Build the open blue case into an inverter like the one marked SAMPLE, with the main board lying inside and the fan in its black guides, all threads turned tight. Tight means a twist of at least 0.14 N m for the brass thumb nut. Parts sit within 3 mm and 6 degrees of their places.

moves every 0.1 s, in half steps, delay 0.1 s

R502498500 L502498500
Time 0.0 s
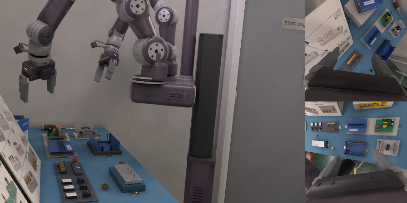C507 R442530644481590462443522579094e490420654 L401538545485590541561476575094e450432536

B497502502
B488506507
R506498499 B476511513
L512496495 B465516518
B455520523
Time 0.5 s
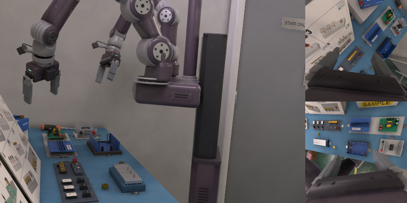C507 R446530638482590461441522578094e494420650 L408539538485590540559476577094e456432531

B448523528
B445525530
B444526530
B445525529
B449523527
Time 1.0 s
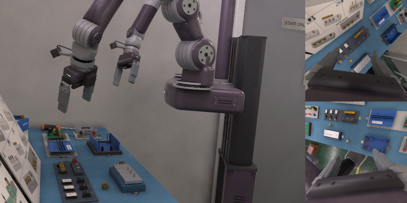C507 R471530612486590459433522571094e515420631 L444538508480590539550475583094e489432508

B456520524
B464516520
B475511514
B488506507
hold
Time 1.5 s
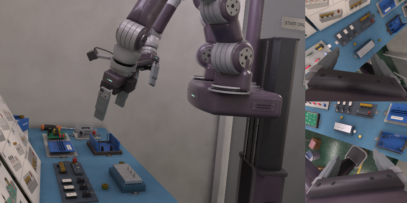C507 R489529596489590459428521566094e532420617 L470538491476590537544476586094e516432493

hold
hold
hold
hold
R508498499 L508498499
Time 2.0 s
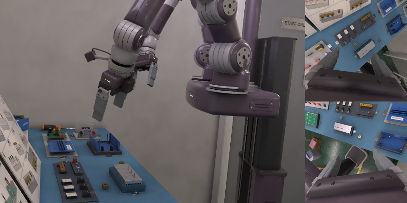C507 R487530596489590458428522566094e533420617 L468538491477590537544475586094e517432492

R502510502e498512500 L502510502e498512500
R498528502e498530500 L498528502e498530500
R498542502e498542500 L498542502e500542500
R500548502e496546500 L500546502e498546498
R504546502e496544500 L504544502e498544498
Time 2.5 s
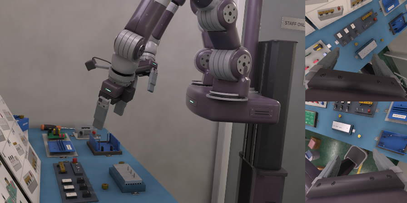C507 R487537596489590458428522566094e532425617 L468546491477590537544475586094e517438492

R504536500e504538500 L504534502e502538502
R502520500e510526499 L502518500e506526503
R502506502
hold
hold
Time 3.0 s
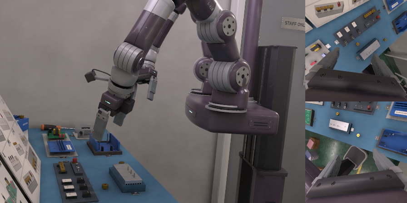C507 R488544596489590458428522566094e533434617 L468552491477590537544476586094e518446493

L502500502
hold
R498498502
R483500508498502502500
R453506517497508506500
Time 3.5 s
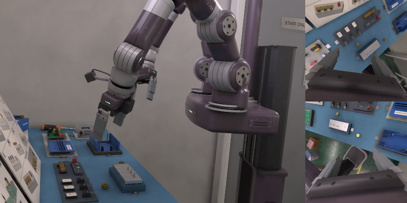C507 R487544597489590458428522566094e532434617 L468552491477590537544475586094e517446493

R419512530495514511500
R390520547495518513500
R368530569494522517500
R356542591494524523500
R358554613496528524500e414574565
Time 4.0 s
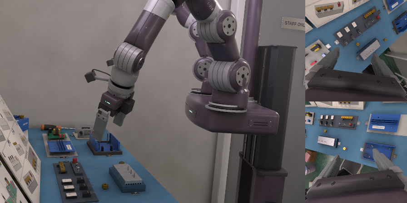C507 R459550609473586456436518575094e516442623 L468552491477590537544475586094e517446493

R366562632501532526500e423584574
R383570642503532526500e435592577
R406572644504530524500
R429568638506528523500
R453560617506526520500
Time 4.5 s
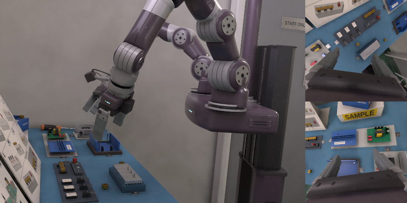C507 R428569645447578467455507589094e497466643 L468552491477590537544476586094e517446492

R471548593506520516500
R484532564505514512500
R495516533
hold
R500496502502502502500
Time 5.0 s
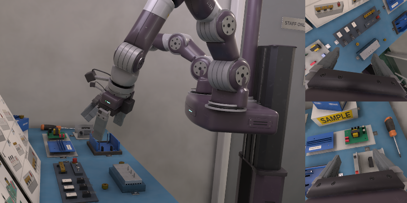C507 R422579663436573476466501594094e494481653 L468552491477590537544476586094e517446492

hold
hold
R502498500
R502502500500500500460
R504520500500500500460
R508540499500500500460
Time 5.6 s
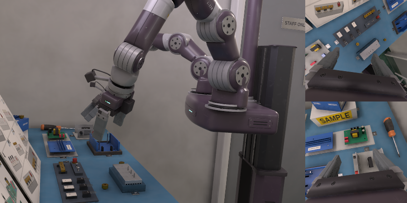C507 R422580663436573477466500594087e494481653 L468552491477590537544476586094e517446492

R508550499500500500466
R506550499
R506542499
R504530500
R504516500
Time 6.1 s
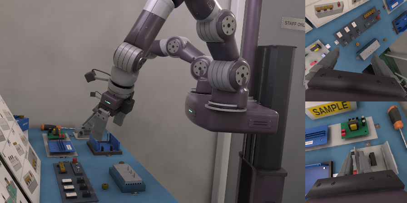C507 R423592663436573476466500594022e493492655 L468552491477590537544476586094e517446492

hold
hold
hold
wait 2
R502496498
hold
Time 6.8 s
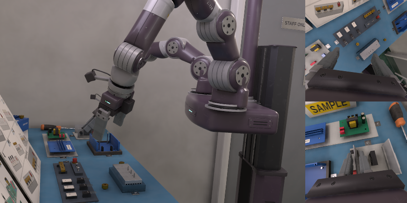C507 R423594663436573477466500594022e492494655 L468552491477590537544476586094e517446492

hold
hold
R502496500500500500478
hold
R502498500
hold
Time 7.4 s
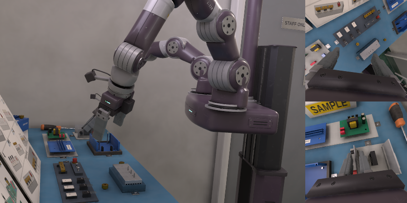C507 R423594663436573477466500594022e492493655 L468552491477590537544476586094e517446492

hold
hold
hold
hold
R502488498
R504470498
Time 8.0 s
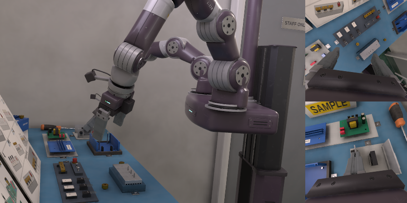C507 R423594663436573477466500594002e492493655 L468552491477590537544476586094e517446492

R511452485
R524444459
R538444434
R544454419
R548466413e513444450 Le498504500
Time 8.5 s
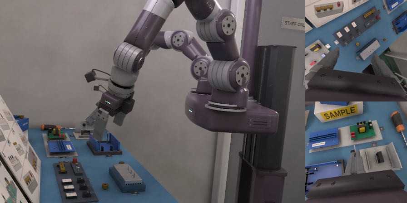C507 R429581653435573478467500594002e496480649 L468552491477590537544476586094e517446492

R549474411
R551480410
R551484408
R551490408500500500500
R551494408
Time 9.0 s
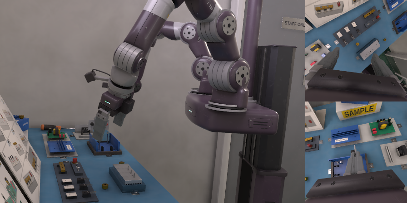C507 R441575628435573477467500594002e501468635 L468552491477590537544475586094e517446493

R551500410
R552508412
R543516425
R531524449
R517522472500498498500
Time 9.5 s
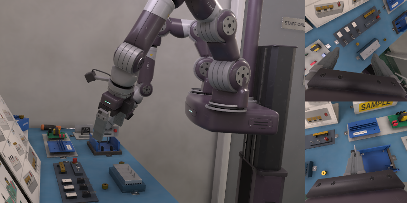C507 R454578606435573478467499594002e504466619 L468552491477590537544475586094e517446493

R509510489
hold
R502498502
hold
R500498502
R496498500498500502500
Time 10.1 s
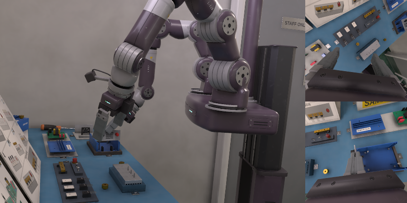C507 R455580603436574477466500594002e504469616 L468552491477590537544475586094e517446493

R496500498
R500504500
R502508500
R502512502
R502512502
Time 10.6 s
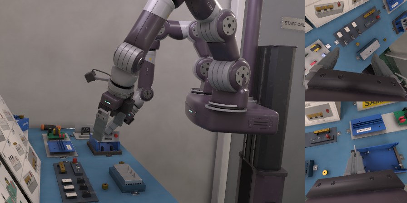C507 R454582603436573477466500594002e503470616 L468552491477590537544475586094e517446493

hold
hold
hold
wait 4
R502514502
R502530502e496532500 Le500500498
